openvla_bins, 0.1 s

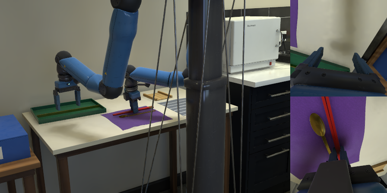R -56 72 1850, 11 87 48, -48 -38 79, 13. L -366 42 1652, 4 96 26, -78 19 -59, 94. Base. Camera 568, -4 -96 -26

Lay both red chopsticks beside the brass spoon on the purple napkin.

128 127 128 128 128 128 75 135 128 135 129 144 132 255 128 128 128
